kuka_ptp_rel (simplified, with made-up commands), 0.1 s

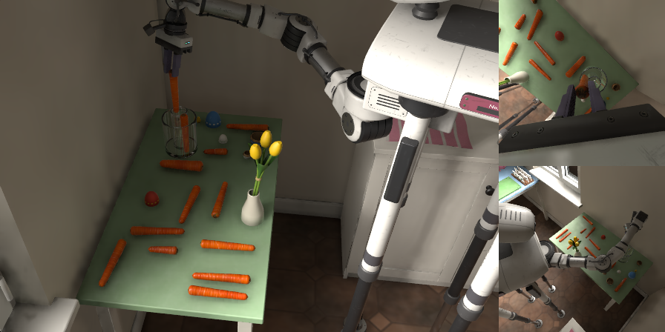R joints 43 101 -79 70 -74 96 -45, 852 -27 347, 4 21 -98, 97 -25 -2, 24. Torso joints 676. Base. Camera 60 1077 1161, 32 -68 -67, -89 -45 3

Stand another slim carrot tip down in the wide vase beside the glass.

PTP_REL {A1 0.21, A2 -0.95, A3 -0.64, A4 0.82, A5 -0.60, A6 -1.02, A7 0.18}
GRIP(19.0)
